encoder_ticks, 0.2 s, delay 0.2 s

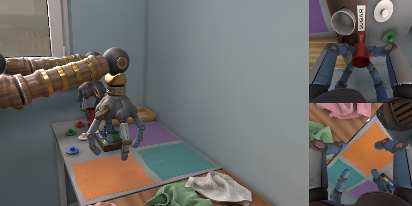R joints -17 11 0 91 0 -102 -81, 602 -79 939, 0 0 -100, -14 99 0, 110, tips 0 -65 179, 65 0 178, 0 65 178, -64 0 179. L joints 9 9 9 85 -15 -92 35, 577 456 882, -4 23 -97, -60 -78 -16, 47, tips 0 34 178, 34 1 178, 0 -33 178, -33 0 178. Torso joints 629. Base. Camera 447 -871 1341, 32 90 -30, 95 -33 3
1849,2178,2051,3081,2048,889,1125,110,0,-65,179,65,0,178,0,65,178,-64,0,179,2148,2151,2150,3017,1878,1002,2444,47,0,34,178,34,1,178,0,-33,178,-33,0,178,629,0,0,2048

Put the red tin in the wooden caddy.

1849,2178,2051,3082,2048,888,1125,110,0,-64,179,65,0,178,0,65,178,-64,0,178,2141,2203,2144,2933,1872,1033,2466,33,0,28,175,25,1,174,1,-24,175,-25,0,175,629,0,0,2048
